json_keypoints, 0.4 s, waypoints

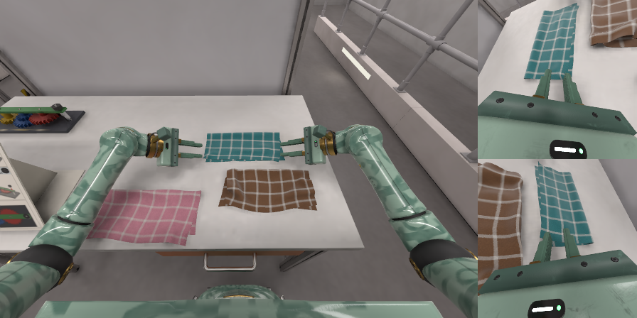R 542 -152 890, 32 78 -54, 86 0 51, 24. L 533 136 893, 34 -77 -54, -85 -1 -53, 24. Base. Head 0 52. Camera 156 0 1331, 62 0 -79, 0 -100 0
{"right": {"points": [503.2, -245.6, 955.2, 522.9, -152.3, 879.1, 560.6, -152.3, 901.7]}, "left": {"points": [492.0, 227.8, 958.1, 514.3, 135.3, 881.7, 552.0, 135.7, 905.1]}, "base": [0.0, 0.0, 0.000], "head": [0.001, 0.906]}

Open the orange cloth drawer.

{"right": {"points": [492.8, -272.2, 1015.9, 512.4, -178.9, 939.9, 550.1, -178.8, 962.5]}, "left": {"points": [480.1, 253.0, 1019.3, 502.3, 160.6, 942.7, 540.0, 161.0, 966.1]}, "base": [0.0, -0.1, 0.000]}
